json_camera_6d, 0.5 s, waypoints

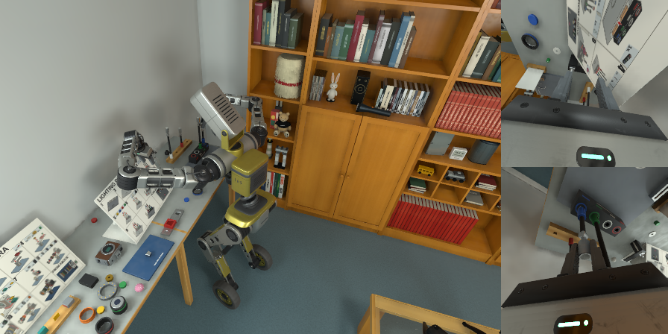R -319 -275 1973, -34 82 47, 43 57 -69, 21. L -546 -30 1592, 8 53 84, -94 -23 24, 45. Base. Camera 1227, 3 -78 -62
{"right": {"position": [-0.319, -0.275, 1.973], "rotation": [0.835, 0.034, 0.549, 0.433, 0.575, -0.694], "gripper": 0.021}, "left": {"position": [-0.546, -0.030, 1.592], "rotation": [-0.317, 0.815, -0.484, -0.945, -0.228, 0.236], "gripper": 0.045}, "base": [0.000, 0.000, 0.000]}

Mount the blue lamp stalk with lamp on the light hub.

{"right": {"position": [-0.320, -0.261, 1.984], "rotation": [0.835, 0.036, 0.550, 0.434, 0.571, -0.697], "gripper": 0.000}, "left": {"position": [-0.546, -0.030, 1.593], "rotation": [-0.317, 0.815, -0.485, -0.945, -0.227, 0.236], "gripper": 0.045}, "base": [0.000, 0.000, 0.000]}
